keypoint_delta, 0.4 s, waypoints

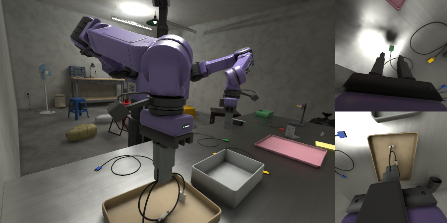R 3 189 282, 2 100 -3, 70 -3 -71, 2. L 279 200 685, 0 100 0, -41 0 -91, 36. Base. Camera 277, 1 22 97, 100 -6 0

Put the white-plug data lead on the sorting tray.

R482560519502500499496501505 L500500500 B500500500
